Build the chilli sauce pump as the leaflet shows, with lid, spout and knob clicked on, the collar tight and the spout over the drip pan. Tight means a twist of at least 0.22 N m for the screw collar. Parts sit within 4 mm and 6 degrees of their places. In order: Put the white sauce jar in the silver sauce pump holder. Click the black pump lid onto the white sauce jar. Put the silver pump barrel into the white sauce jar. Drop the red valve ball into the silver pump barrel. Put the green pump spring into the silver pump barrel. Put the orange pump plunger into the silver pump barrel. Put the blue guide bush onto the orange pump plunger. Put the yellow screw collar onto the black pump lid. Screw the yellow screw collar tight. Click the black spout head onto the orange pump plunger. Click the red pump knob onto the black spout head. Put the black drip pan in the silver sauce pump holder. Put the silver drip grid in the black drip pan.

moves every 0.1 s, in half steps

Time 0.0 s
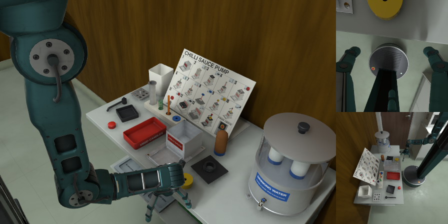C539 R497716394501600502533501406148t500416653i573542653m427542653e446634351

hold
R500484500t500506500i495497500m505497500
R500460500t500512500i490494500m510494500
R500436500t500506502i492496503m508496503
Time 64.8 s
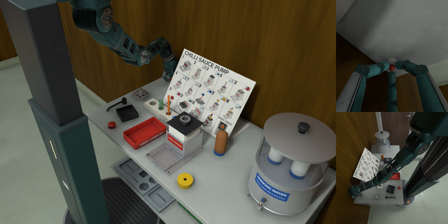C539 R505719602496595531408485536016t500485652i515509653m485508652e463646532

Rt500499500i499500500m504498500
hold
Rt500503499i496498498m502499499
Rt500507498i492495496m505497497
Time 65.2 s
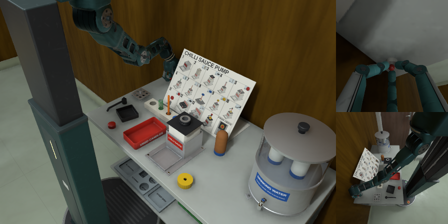C539 R505719602496595531408485536015t500484652i514508653m488507652e463646532

hold
Rt500508497i491495496m506497497
Ri490495495
hold
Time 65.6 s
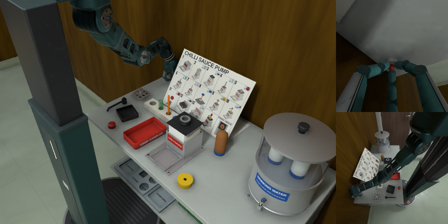C539 R505719602496595531408485536013t500484653i514508653m489506651e463646532

Rt500508496i490494495m506497497
Rt500509496i488493494m507496496
R500494500t500510495i487493493m508495495e501490502
R502482499e501478502
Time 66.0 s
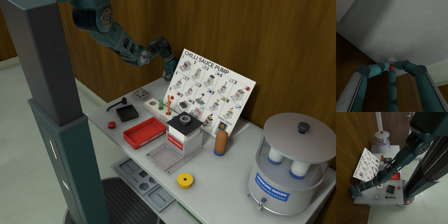C539 R505718602496595531408485536012t500484653i514508653m490506650e463645532

R502468499e501464502
R500454500m505497498e500456500
R500444500i493496496m502499499e500454500
R500442500i494497497e499456498
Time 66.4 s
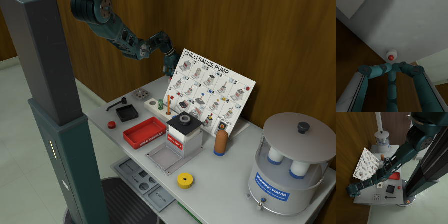C539 R505711602496595531408485536000t500491650i507504650m495503648e463637532

R500450500t500504498m503498499e500456500
R500454500t500499503i501501503m496502505e500456500
R500456500t500500503i500500503m497502505e501456502
R500456500t500502502i499499502m498501504e501454502
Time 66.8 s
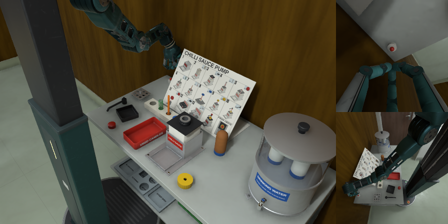C539 R505699602496595531408485536003t500490652i508505652m492505652e463628532

R500456500t500505500i496498500m503498501e501454502
R500504500t500505500i496498500m505497500e502488504
Rt500503498i496498498m504498498e500526500
Rt500508496i490494495m509495495
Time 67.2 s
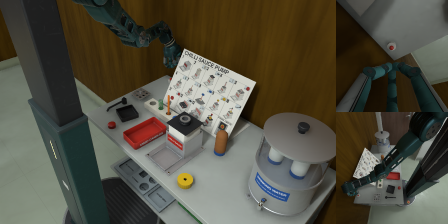C539 R505698601496595531408485536000t500492654i507504654m493504654e463625532

Rt500512494i486492492m513492492
R500498500i486492492m513492492
hold
R501500497t500505496i492495494m508496494
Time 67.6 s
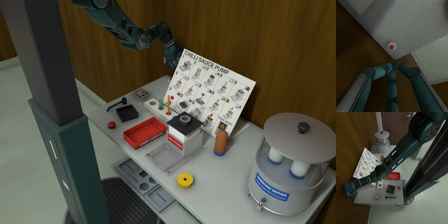C539 R505698602496595531408485536000t500493653i506504653m493504653e463626532

R503500496t500495498i503502498m498501498
Rt500487499i511506499m490506499
Rt500487500i511507500m489506500
Rt500491501m491505501
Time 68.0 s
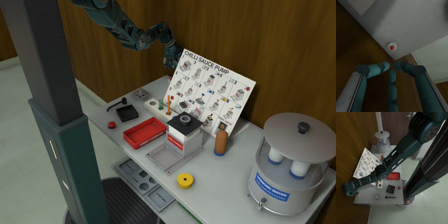C539 R505698601496595531408485536016t500483652i514508652m487508652e463627532

hold
hold
R500508500t500501500i499500500e500508500
R500524500t500501500e500524500
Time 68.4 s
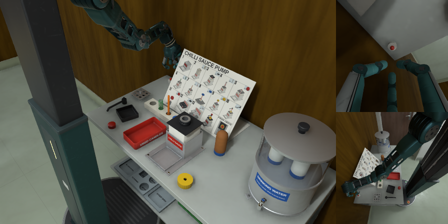C539 R505698601496595531408485536024t500479653i518510652m482510652e463627532

R500542500e500538500
R500550500e501542502
R500550500e501540502
R500544500e501540502
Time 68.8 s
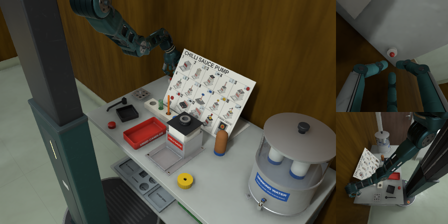C539 R505707601496595531408485536023t500480653i517510652m482510652e463635532

R500534500e499542498
R501518502e499536498
R500506500
hold
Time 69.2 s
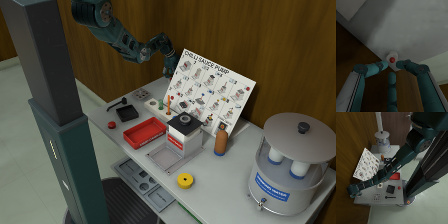C539 R505713601496595531408485536023t500480653i517510652m482510652e463642531

hold
hold
R500514500
R500526500
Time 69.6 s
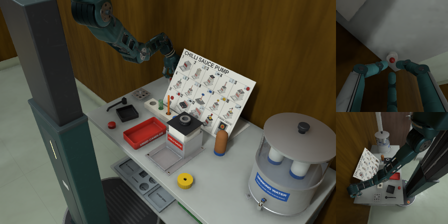C539 R505714601496595531408485536023t500480653i517510652m482510652e463642532

R500530500
R500526500
R500516500
hold
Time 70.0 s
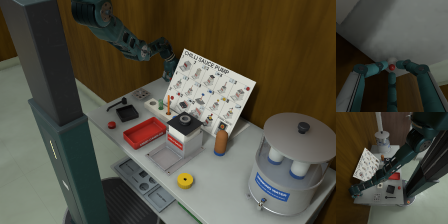C539 R505719601496595531408485536023t500480653i517510652m482510652e464640533

hold
hold
Rt500505500i496498500m504498500
hold
Rt500505500i496498500m504498500
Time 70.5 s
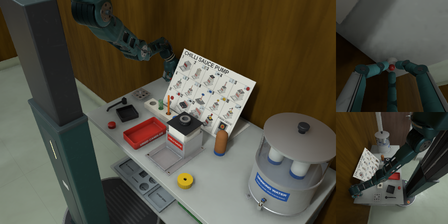C539 R505719601496595531408485536017t500484653i514508653m485509652e464640534

Rt500505500i496497500m504497500
Rt500505500i495497500m504498500
Rt500502499i497498499m503499499
Rt500505497i493496496m506496496
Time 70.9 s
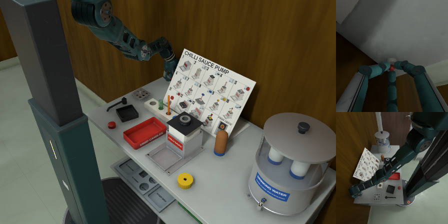C539 R505718601496595531408485536013t500486654i513507654m487508653e464640533

Rt500506496i493496495m507496495
Rt500507497i493496496m508495496
Ri495497498
hold
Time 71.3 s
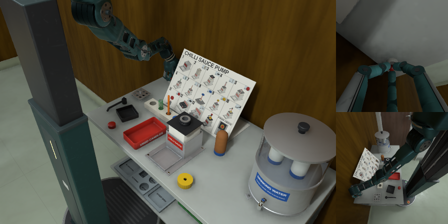C539 R505719601496595531408485536009t500487652i510506651m487507652e464640533

hold
hold
R500500500
R500498500
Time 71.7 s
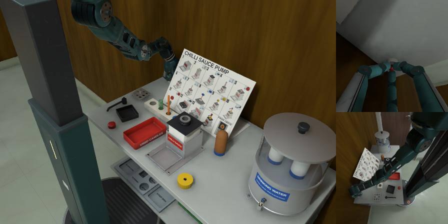C539 R505719601496595531408485536009t500487653i510506652m488507652e464640533

R500496500
R500494500
hold
Ri496498498m504497498
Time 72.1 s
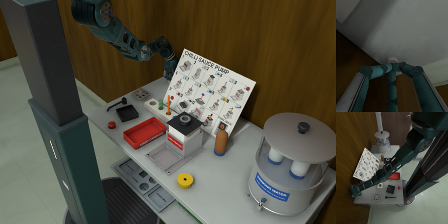C539 R505717601496595531408485536001t500491651i507504651m492505651e464640533

hold
hold
R499496503495498494500t500500499i498499499m502499499
R498488505490496489500t500492501i506503500m495503501
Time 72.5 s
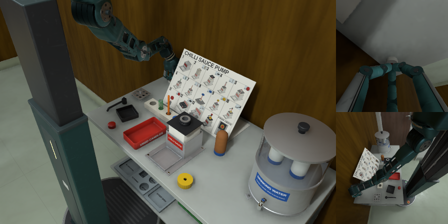C539 R505717601498595530407487535001t500491651i507504651m492505650e464640533

R497484508488496486500t500484502i514508502m486508502
R498482510488498486500t500482502i517510502m484509502
R498488505491498491500
hold
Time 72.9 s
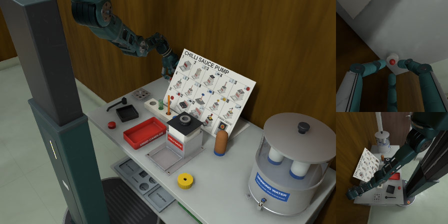C539 R505714603506597522406497534035t500473653i522513652m478513652e462637538

hold
hold
hold
hold
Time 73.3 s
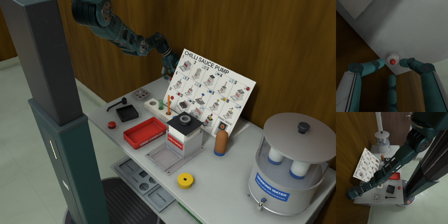C539 R505714602505597522406498534040t500472653i525514653m476514652e462637538

R500498500e496522493
R500498500e495538489
Re495546489
Re496544491
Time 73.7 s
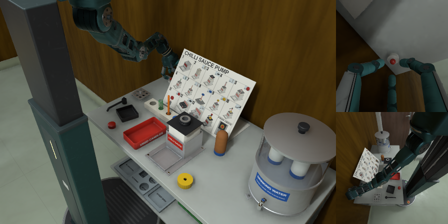C539 R505714603506597522406498534040t500472653i525514653m476514652e461643536

Re496546493
Re497546495
Re498540496
R500500500e499536498
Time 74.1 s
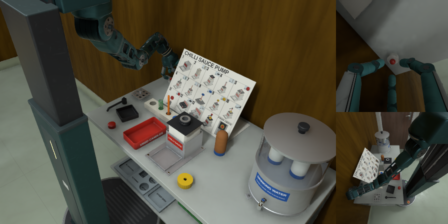C539 R505714603506597522406498534040t500472653i525514653m476514652e461652535

Re499528498
R500502500
Re500508500
hold
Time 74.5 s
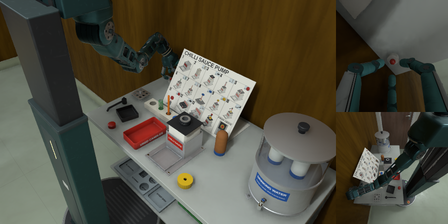C539 R505714603505597522406498534040t500472653i525514653m476514652e461656535

hold
hold
R500516500493498490500
R499530503487496484500
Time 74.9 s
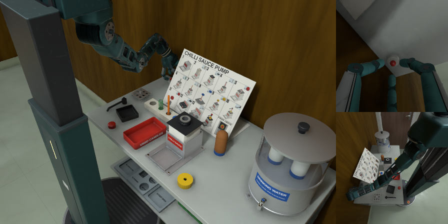C539 R505716602509598519406503533040t500472653i525514653m476514652e460656535

R497534504487496484500
R499528503492498488500
R500518500
R502506499499498498500
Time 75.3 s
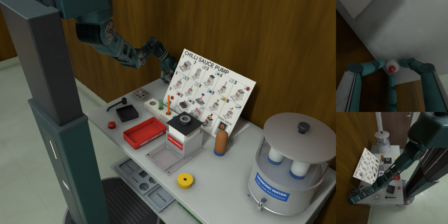C539 R505721603516598514406510531040t500472653i524514652m476514652e459653539

R501502497
hold
Rt500503500i498499500m502499500
Rt500502499m502499499
Rt500505498i494497498m507496498
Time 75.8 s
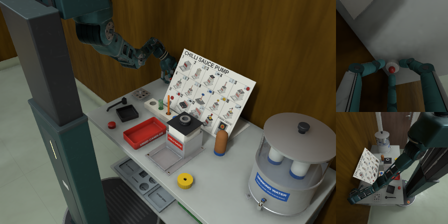C539 R505721603515598514405511530037t500474652i523513652m477513652e459653539

Rt500507498i492495497m509495497
hold
Rt500504499i495497498m505497498
Ri497498499m503498499
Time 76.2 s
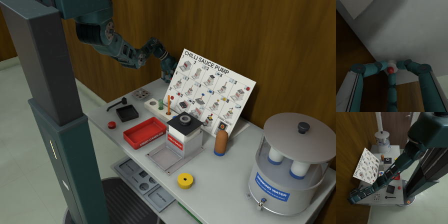C539 R505721603515598514405511530023t500479651i517510650m484509650e459653539

Rm502499500
R500502500t500502500
R497504499498500501500i497498499
R496504496496500504500t500501500i498499500
R492504493495500507500t500501500i497498500
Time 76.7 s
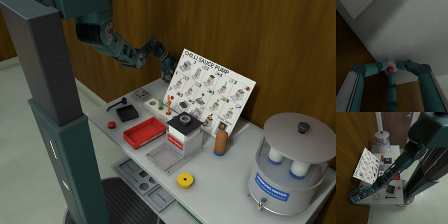C539 R505721602515598513405510530022t500480651i517510650m484509650e459653539

R491506491493500508500t500502500
R490506489489500510500t500501500i498499499
R487508487488500513500i499500500m500500501
R487510487488500513500t500499500m499500501
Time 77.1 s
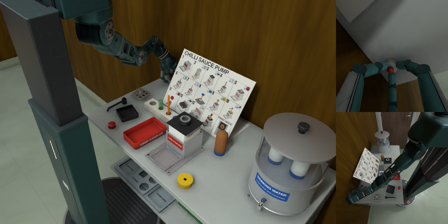C539 R503721601508599508405506530022t500480651i517510651m484509650e460651541

R487510487488500513500i501500500m499501501
R488512486489500510500t500499501
R489512487491500509500t500499501i501501500m498501501
R492512488
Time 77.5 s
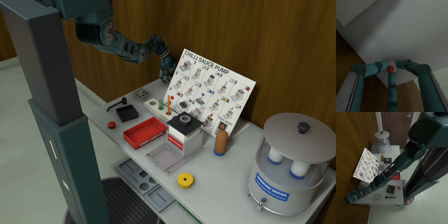C539 R501721599503600503405502530023t500480651i517510651m484509650e461648542

R494514492496500504500m498501502
hold
Ri501500501
R497512495496500502500
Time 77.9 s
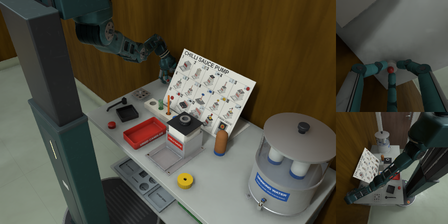C539 R500721598501600502405500530024t500480651i518510651m483510651e461648543

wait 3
Rm500500501
Rt500499500m499500500
Rt500498500i501501500m499501500
Rt500497500i502501500m498501500
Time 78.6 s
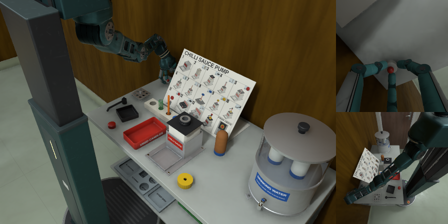C539 R500721598501600501405501530025t500479651i519511652m483510650e461647543

Rt500496501i503502500m497502501
Rm497502501
Rt500499500m498501501
hold
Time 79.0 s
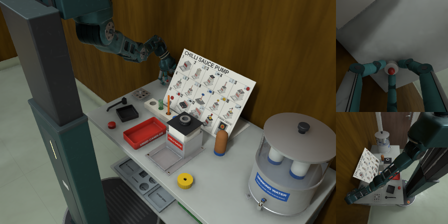C539 R500722598500600500405500530031t500476652i521512652m480512651e461648543

R500494500
R500488500i501501500m501500500
R500486500m499500500
R500488500t500499500i501501500m499501500
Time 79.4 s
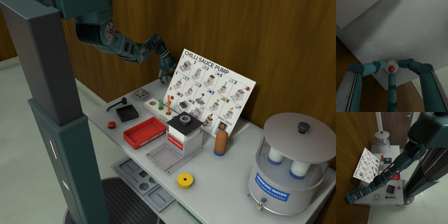C539 R500720598500600500405500530033t500475651i522513652m480512651e461648542

Rt500498501m498501501
R500498500m498501501
hold
hold
R500498500t500505500i496498500m504498500
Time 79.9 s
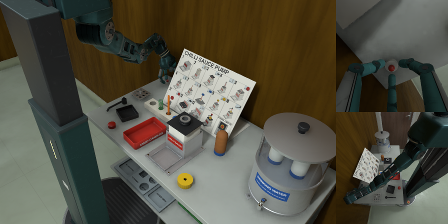C539 R500719598500600500405500530036t500473652i523513652m477513652e461649542

R503498501
Rt500505500m504498500
Rt500502500m501499500
Rt500503499i496498498m504497498
Rt500502500i499499500m502499500
